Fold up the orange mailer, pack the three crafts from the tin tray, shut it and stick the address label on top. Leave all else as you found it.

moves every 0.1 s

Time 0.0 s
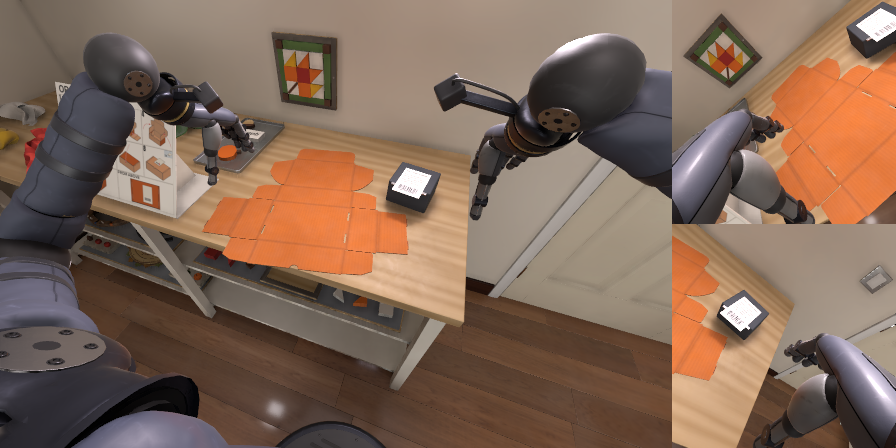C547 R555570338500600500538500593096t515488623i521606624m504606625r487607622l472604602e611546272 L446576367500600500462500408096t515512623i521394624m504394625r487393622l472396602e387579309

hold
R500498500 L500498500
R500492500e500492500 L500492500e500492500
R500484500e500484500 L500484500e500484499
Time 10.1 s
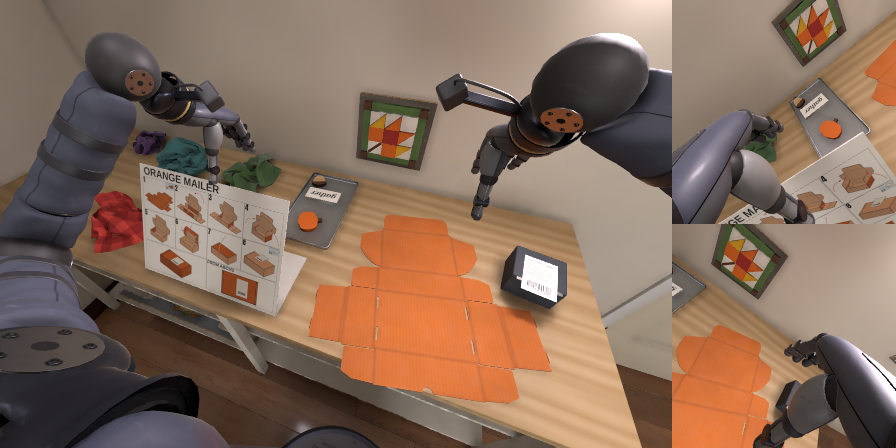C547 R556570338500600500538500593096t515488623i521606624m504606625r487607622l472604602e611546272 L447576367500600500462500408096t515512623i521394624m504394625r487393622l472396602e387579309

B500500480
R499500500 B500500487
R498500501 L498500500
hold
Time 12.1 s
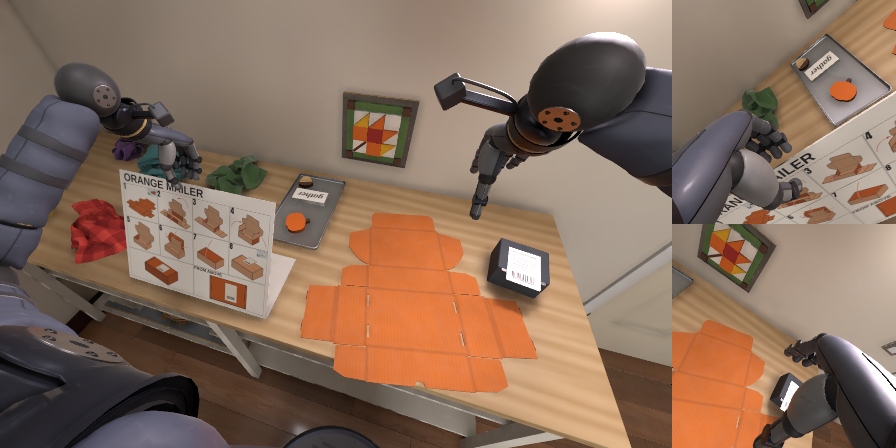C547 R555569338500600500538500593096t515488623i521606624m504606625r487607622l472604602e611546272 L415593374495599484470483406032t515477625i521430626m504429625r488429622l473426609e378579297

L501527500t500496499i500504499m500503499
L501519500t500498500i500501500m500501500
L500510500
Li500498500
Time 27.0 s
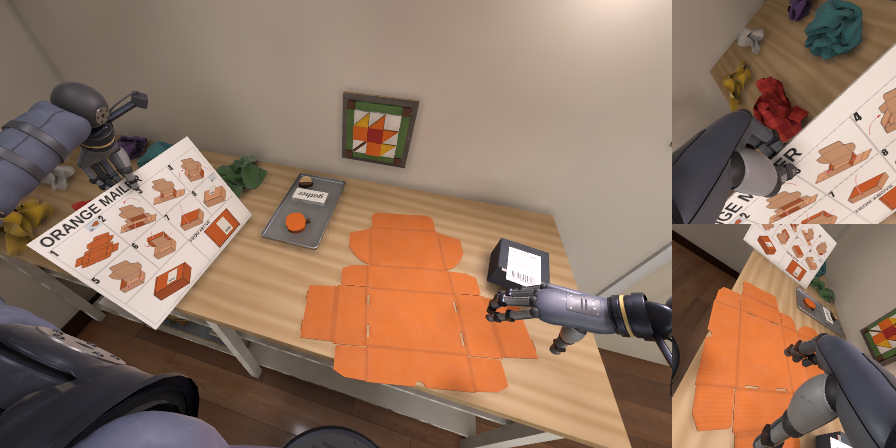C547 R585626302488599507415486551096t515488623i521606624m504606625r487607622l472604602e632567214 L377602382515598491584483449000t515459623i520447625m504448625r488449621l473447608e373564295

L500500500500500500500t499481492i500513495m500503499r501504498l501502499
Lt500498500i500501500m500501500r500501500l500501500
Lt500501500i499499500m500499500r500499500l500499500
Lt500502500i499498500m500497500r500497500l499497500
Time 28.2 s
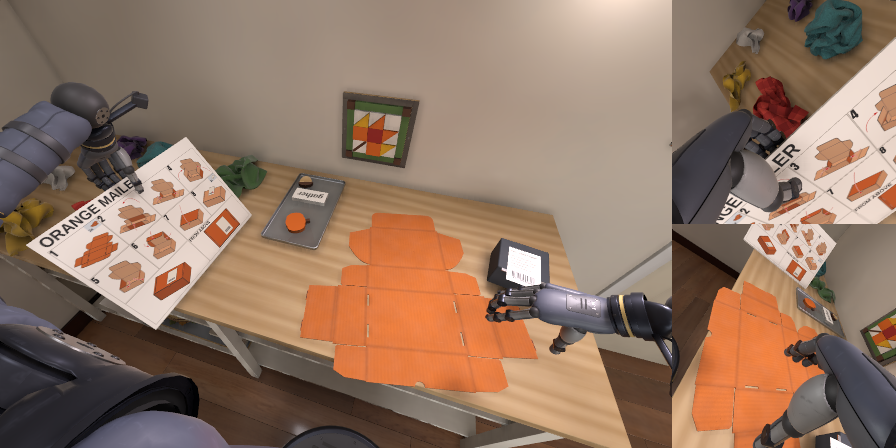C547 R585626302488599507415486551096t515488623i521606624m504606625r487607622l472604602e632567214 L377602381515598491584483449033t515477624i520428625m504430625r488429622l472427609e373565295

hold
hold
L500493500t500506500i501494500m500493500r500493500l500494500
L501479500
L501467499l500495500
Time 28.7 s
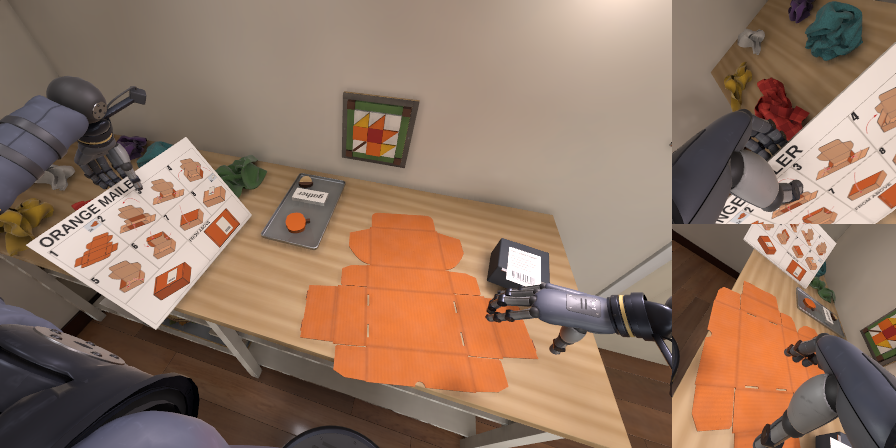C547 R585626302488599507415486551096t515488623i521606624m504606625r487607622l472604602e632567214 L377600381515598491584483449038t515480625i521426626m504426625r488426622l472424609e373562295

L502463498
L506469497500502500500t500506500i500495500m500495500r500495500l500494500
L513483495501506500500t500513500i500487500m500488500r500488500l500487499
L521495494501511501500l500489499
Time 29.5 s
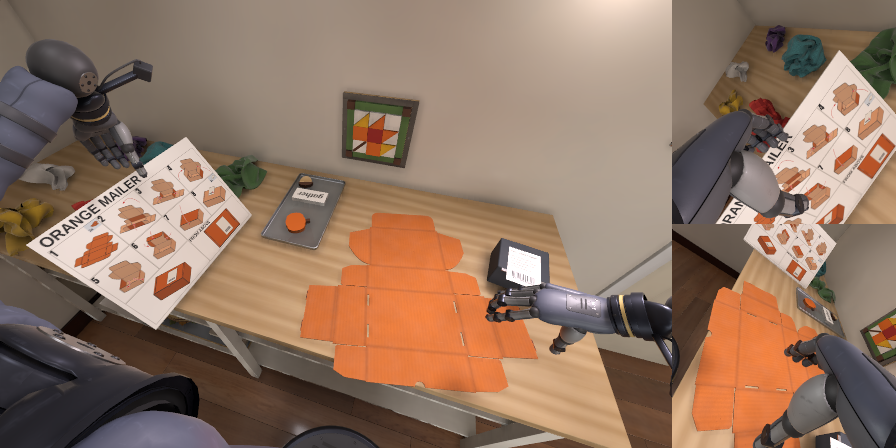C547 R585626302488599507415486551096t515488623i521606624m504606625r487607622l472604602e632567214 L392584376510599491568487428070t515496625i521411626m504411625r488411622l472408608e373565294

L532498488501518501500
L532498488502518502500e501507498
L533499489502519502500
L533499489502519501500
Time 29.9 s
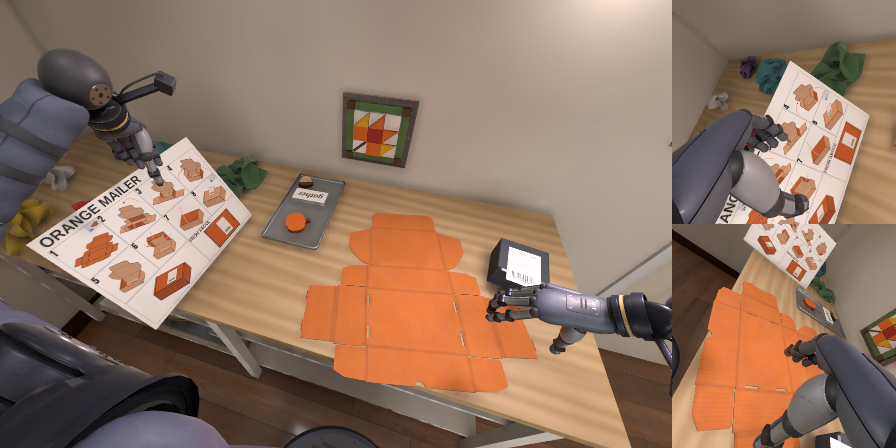C547 R585626302488599507415486551096t515488623i521606624m504606625r487607622l472604602e632567214 L406584371504600492546491412070t515496625i521411626m504411625r487410622l472409608e374570293

L532498490502518501500
L530500492501517500500
L529504493501517499500
L529508494501518498500
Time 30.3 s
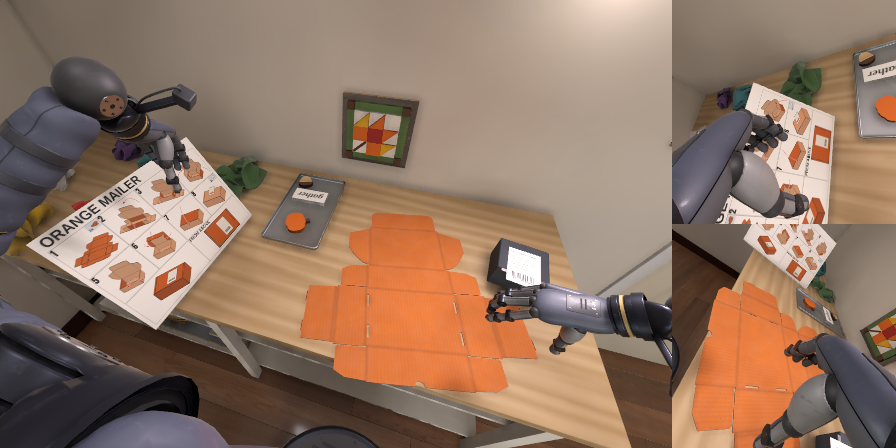C547 R585627302488599507415486551096t515488623i521606624m504606625r487607622l472604602e632567214 L419584367502600494521493402070t515496625i521411626m504411625r487410622l472409608e374572294

L528510495502518498500
L528511495502518498500
L529512495501518498500
L530512495501518498500
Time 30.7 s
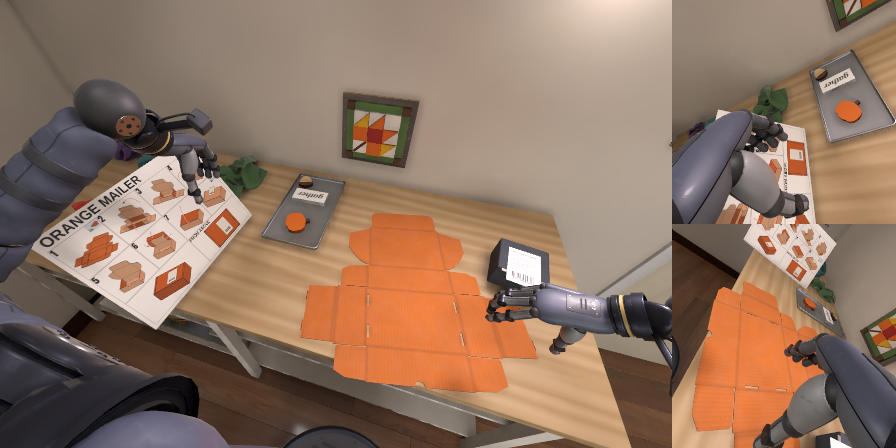C547 R585626302488599507415486551096t515488623i521606624m504606625r487607622l472604602e632567214 L432589365502600495493496400070t515496625i521411626m504411625r487410622l472409608e376576294

L529513495502519498500
L529514495502519498500
L530515495502519498500
L530515495502519498500
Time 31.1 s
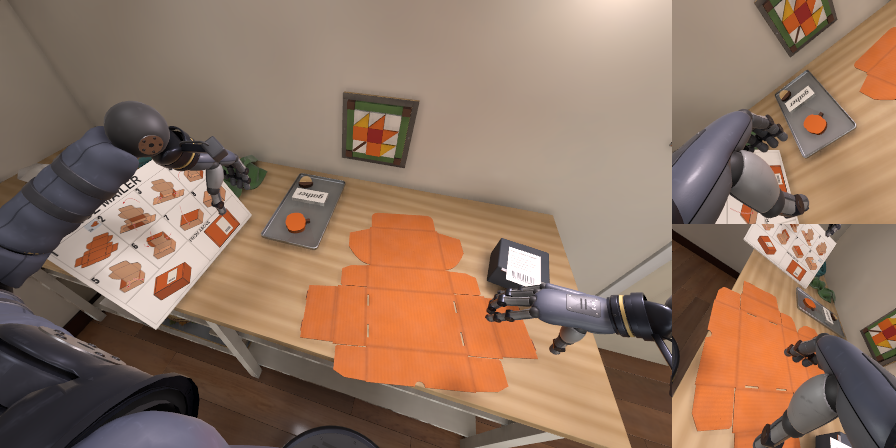C547 R585626302488599507415486551096t515488623i521606624m504606625r487607622l472604602e632567214 L445595362503600497465499406070t515496625i521411626m504411625r487410622l472409608e377579295

L529516495502519497500
L529516495502518497500
L530516496502518498500
L530517496502519498500
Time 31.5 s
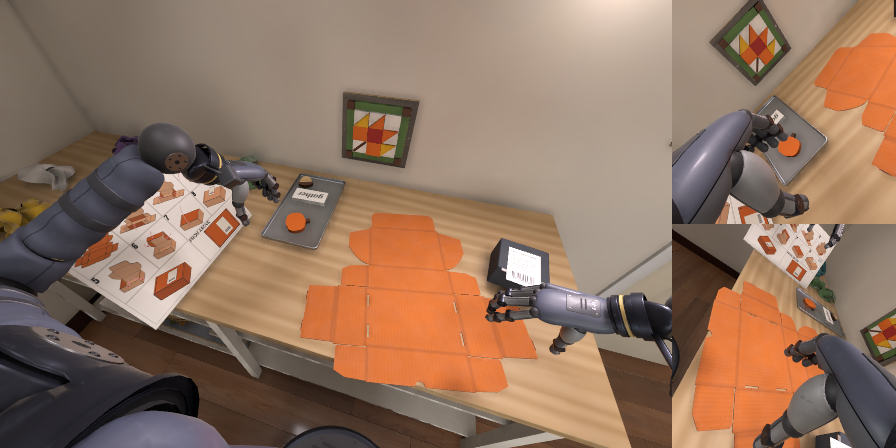C547 R585626302488599507415486551096t515488623i521606624m504606625r487607622l472604602e632567214 L458602360506600499439502420070t515496625i521411626m504411625r487410622l472409608e381584297

L529517496501519498500
L528517495501519498500
L528517495502518498500
L528517496502518498500
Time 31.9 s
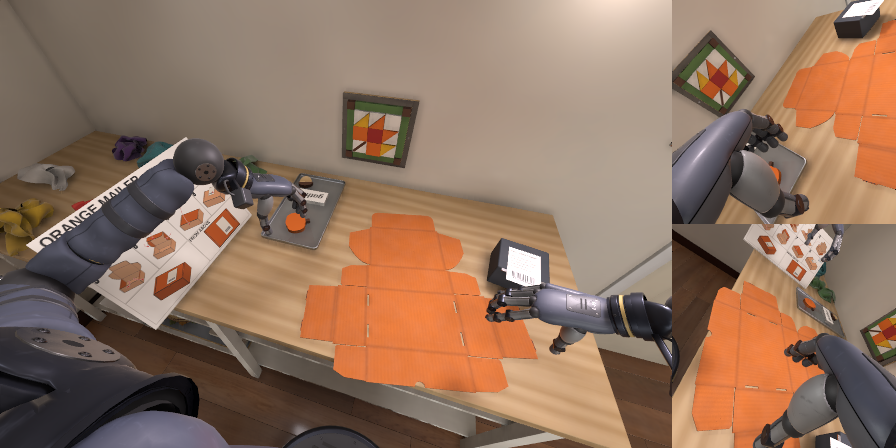C547 R585626302488599507415486551096t515488623i521606624m504606625r487607622l472604602e632567214 L471610358508600499419506441070t515496625i521411626m504411625r487410622l472409608e387591301

L528517496502518498500
L528517496502518498500
L527517496502517498500
L526516496501517498500
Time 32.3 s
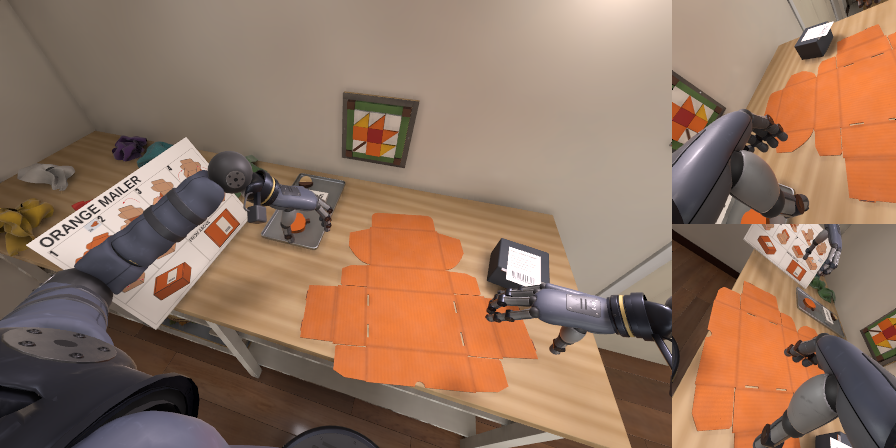C547 R585627302488599507415486551096t515488623i521606624m504606625r487607622l472604602e632567214 L483617356510599499407509466070t515496625i521411626m504411625r487410622l472409608e396597305

L525516496501517498500
L525515496502516499500
L525515496502516499500
L524514496502516498500
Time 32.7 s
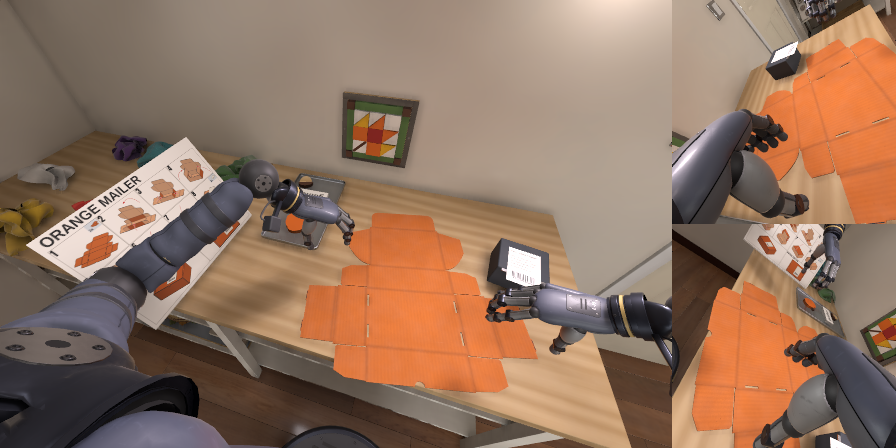C547 R585626302488599507415486551096t515488623i521606624m504606625r487607622l472604602e632567214 L493623354511599498401511488070t515496625i521411626m504411625r487410622l472409608e406602309

L523513496501515498500
L522513497501514499500
L522513497501514499500
L518509497501511499500
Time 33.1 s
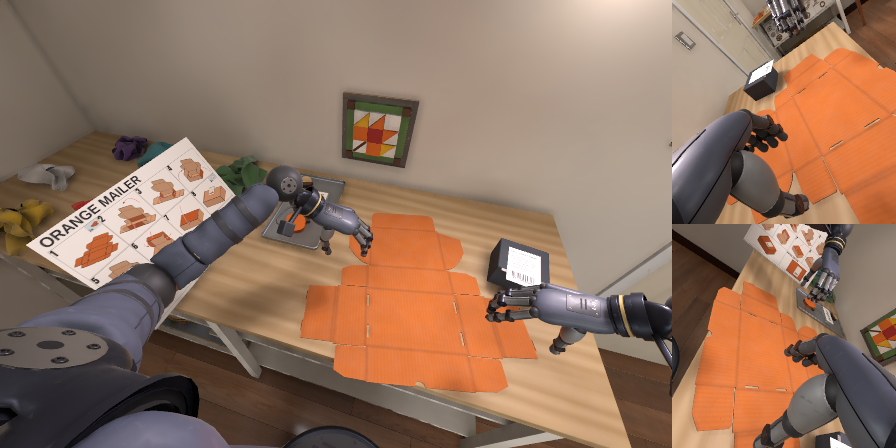C547 R585626302488599507415486551096t515488623i521606624m504606625r487607622l472604602e632567214 L504630353513599497401513511070t515496625i521411626m504411625r487410622l472409608e416605313

L508504498501505499500
L501501499
hold
L499499500500500500500
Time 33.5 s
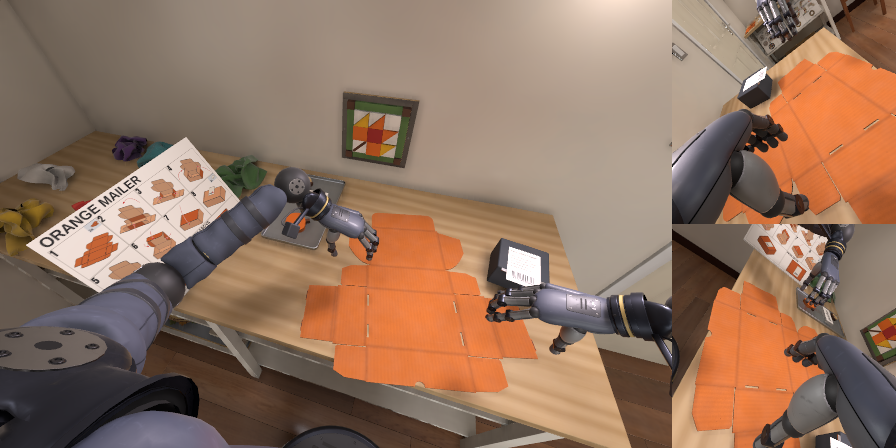C547 R585626302488599507415486551096t515488623i521606624m504606625r487607622l472604602e632567214 L507631352514599497403514518070t515496625i521411626m504411625r487410622l472409608e418606314

R500508500t500507501i500493501m500492500r500493500l500495503 L500507500
R500524500t500512501i500488501m500488500r500488500l500491505 L501521500
R500538499t500512501i500487501m500488500r500488500l501491504 L501531499
R501544499t500505501i500498500m500499500r500494500 L501534499
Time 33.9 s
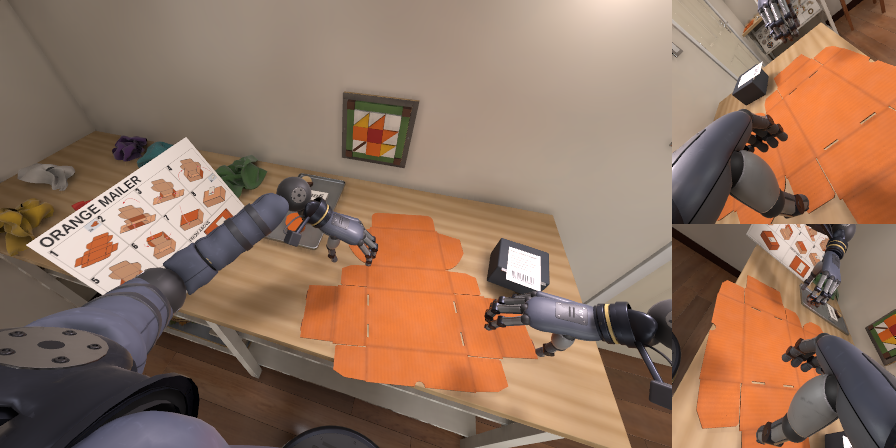C547 R585636302488599507415486551081t515499624i521594626m504595625r488596622l472596606e631571215 L507639352514599497403514518070t515496625i521411626m504411625r487410622l472409608e418608312

R500544500t500517501i500492501m500496500r500494500l500495502 L500534499
R500540500t500503500i500499500m500499500 L500532499
R500529499t501516500i500492501m500494500l500498501e497509507 L500525499
R500513499t500495499i500502499m500498500e499502504 L500512500
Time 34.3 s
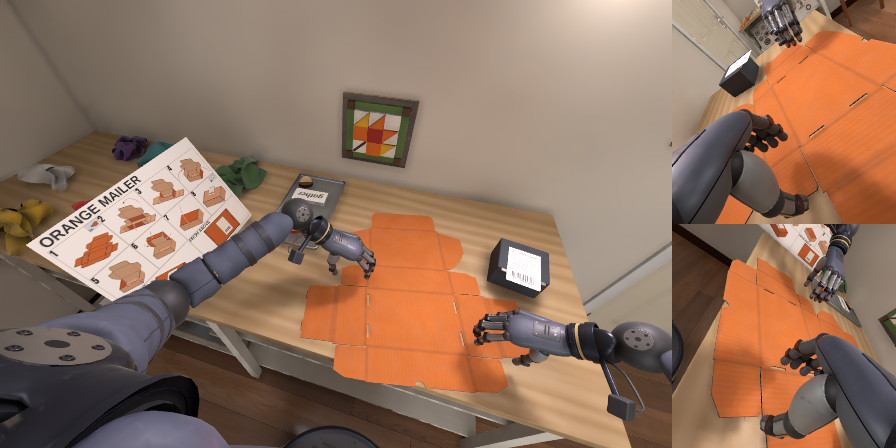C547 R585653301488599507415486551067t515509625i521589626m504593625r488590622l472592608e629578218 L507653352514599497403514518070t515496625i521411626m504411625r487410622l472409608e420612308

Rt500506500i500497500m500497500
Rt499492499i500502499
hold
hold
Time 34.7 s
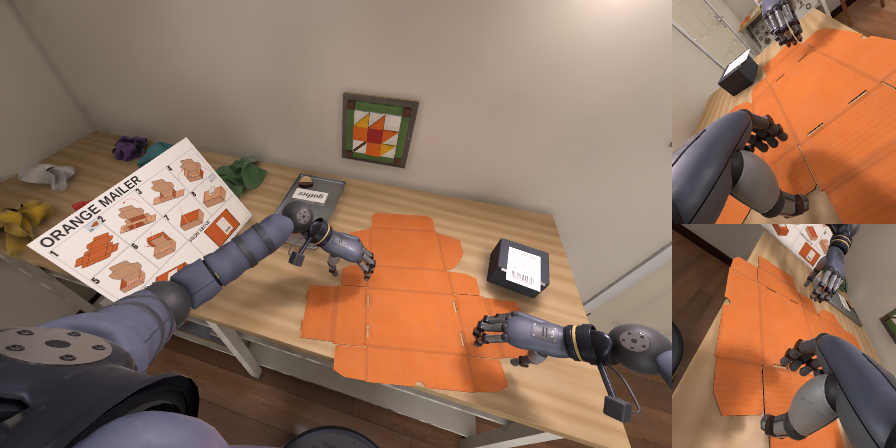C547 R585654302488599507415486551068t515507625i521589626m504590625r488590622l472592608e629578218 L507653352514599497403514518070t515496625i521411626m504411625r487410622l472409608e420612308

L500500500
hold
hold
R500504500 L500504500
R500509500 L500509499
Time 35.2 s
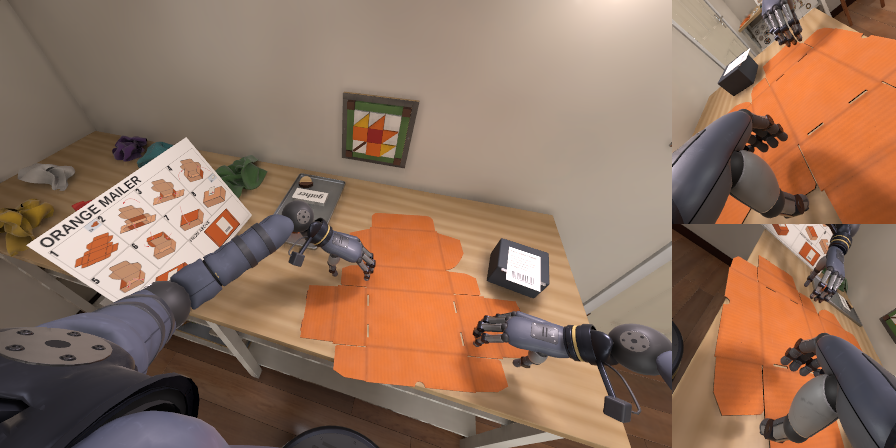C547 R585654302488599507415486551071t515504624i521590625m504590625r488590622l472592608e629578218 L507654352514599497403514518070t515496625i521411626m504411625r487410622l472409608e420612308

R499512500 L501512498
R499511500 L501512498
R500510500 L501510498
R500509500 L501508499
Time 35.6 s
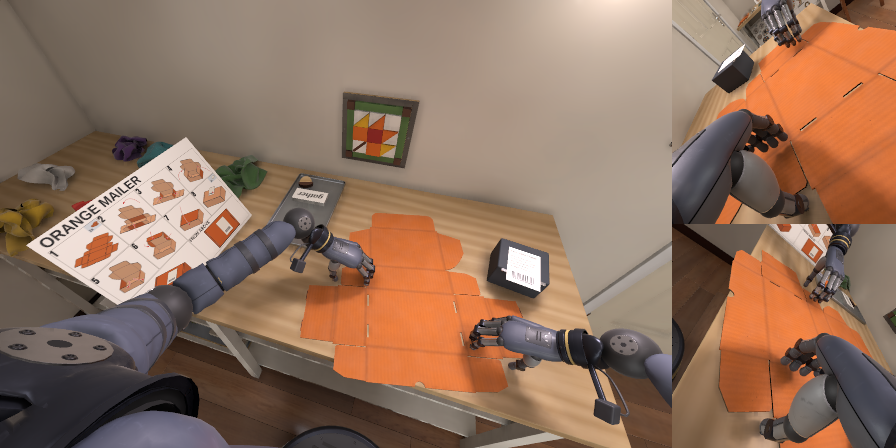C547 R585659301488599507415486551071t515504624i521590625m504590625r488590622l472592608e628581219 L508659351514599497403514518070t515496625i521411626m504411625r487410622l472409608e421614307

L500505499
R500504500
Rt501500500 L500504500
hold
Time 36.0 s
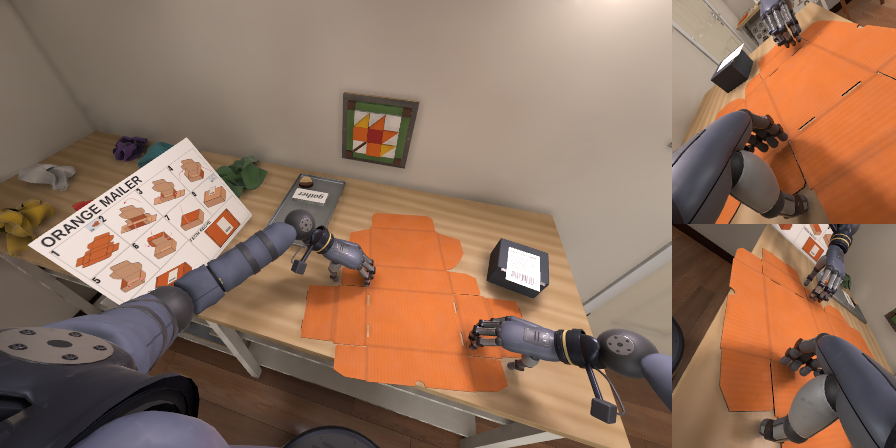C547 R585660302489599507415487551071t515504624i521590625m504590625r488590622l472592608e628581220 L508660351513599498403514518070t515496625i521411626m504411625r487410622l472409608e421614307

hold
R498503503 L503503497
R496502506 L505502494
R494501507t500502501 L506501493t501498500
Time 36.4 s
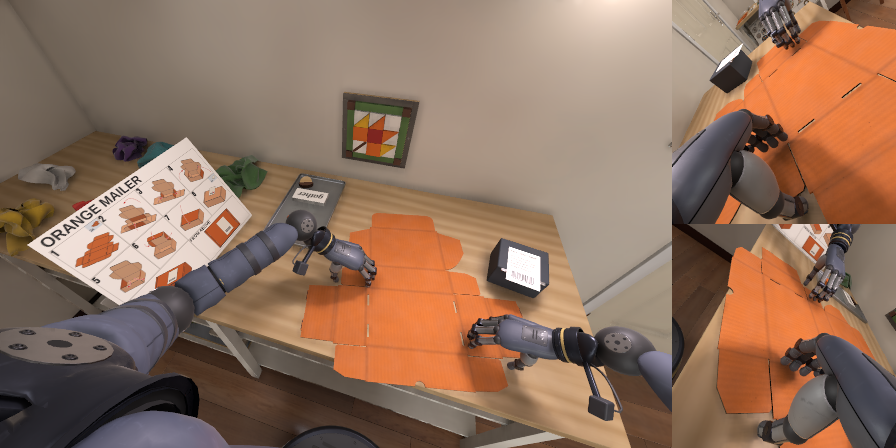C547 R585660303489599507415487551074t516501624i521590625m504590625r488590622l472592608e628581221 L509660350513599498403513518072t514498624i521411626m504411625r487410622l472409608e421614307

R493500506t499504501 L505501495t502497500
R489500503t499505501 L500500502
R485501500 L496500510t502497500
R481501499t499504500 L493500518
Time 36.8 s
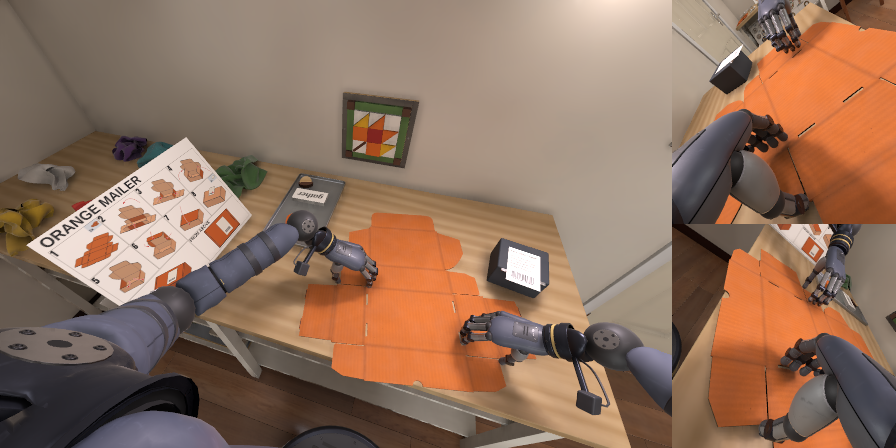C547 R580659304489599507415487551072t514503625i521590625m504590625r488590622l472592608e627582223 L509659351513599497403514518069t516495624i521411626m504411625r487410622l472409608e422614307

R476501498t500504500 L492500521
R474501498 L491501523t499500500
R473501498t502504500 L492500523t499501500
R473501499e499501509 L492500522
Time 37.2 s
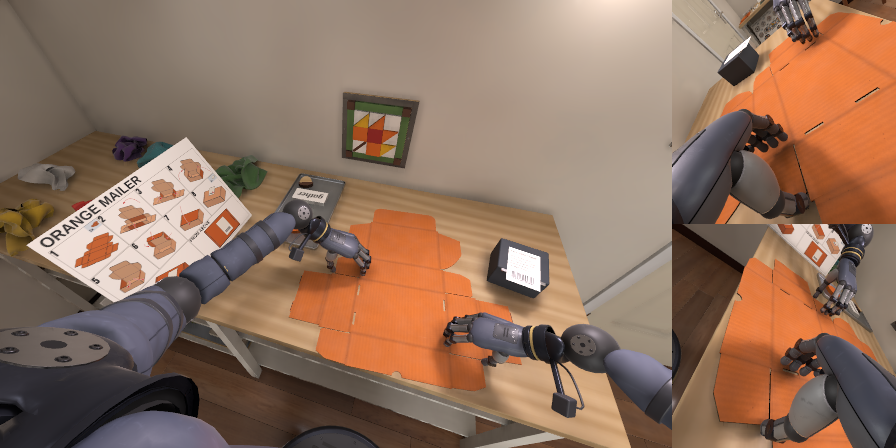C547 R570660304489599507415487551071t513504624i521590625m504590625r488590622l472592608e626583225 L506659360514599497403514518069t516495624i521411626m504411625r487410622l472409608e424612311

R474501499 L493501521
R478501500t502503500 L494501518
R482500499 L495500515t499500500
R490497496 L496497512t498501500
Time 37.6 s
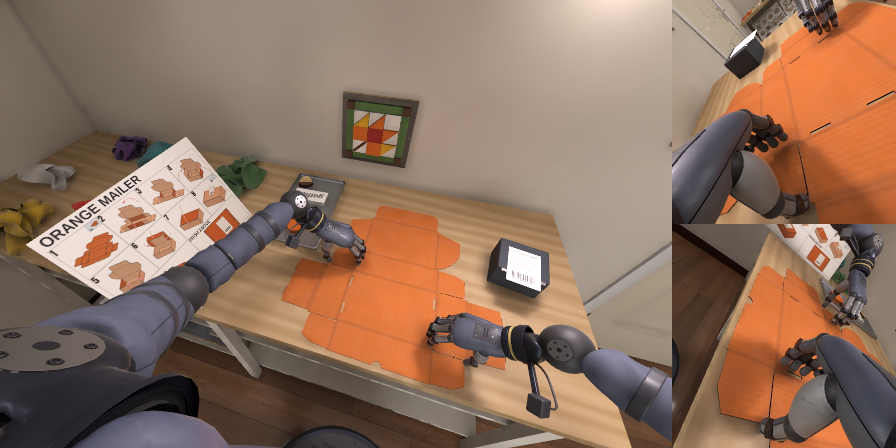C547 R560659304488599507415486551069t515506624i521590625m504590625r488590622l472592608e626584228 L503659368514599497403514518069t516495624i521411626m504411625r487410622l472409608e427609315

R499492494t501501500 L497492509
R503478494t500499500 L497478505
R502468495t499498500 L498467503t501500500
R501477497t499497500 L499477501
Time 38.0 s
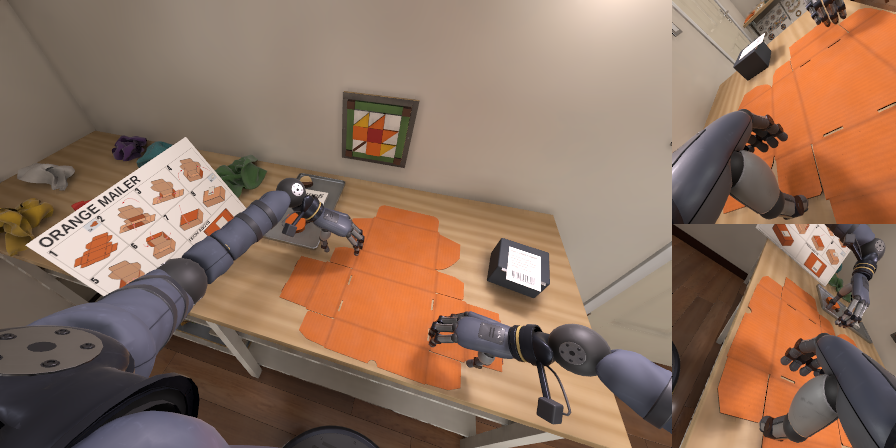C547 R560651301488599508415486551069t516506624i521590625m504590625r488590622l472592608e628579225 L502650371514599497403514518070t514496624i521411626m504411625r487410622l472409608e426606317

R500492500 L500493500
Rt500499500 L500500501
L500500501
hold
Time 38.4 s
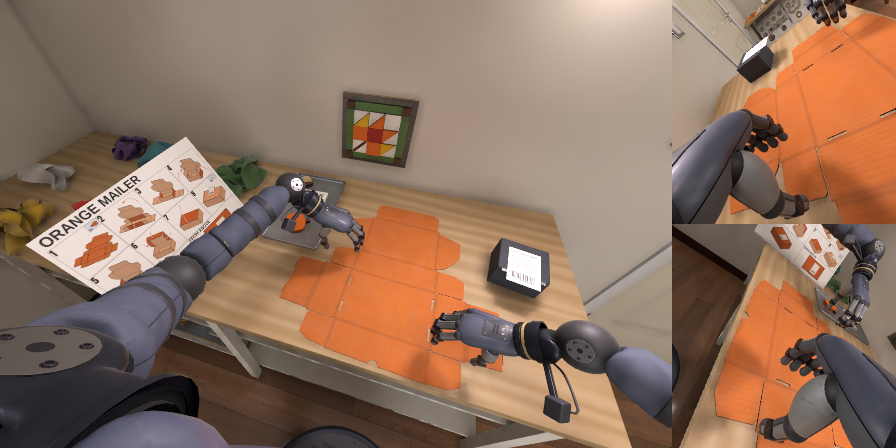C547 R560649301488599507415486551070t515504624i521590625m504590625r488590622l472592608e628579224 L502649371514599497403514518070t515496624i521411626m504411625r487410622l472409608e426606317

R500500499
hold
R501500499 L500500499
hold
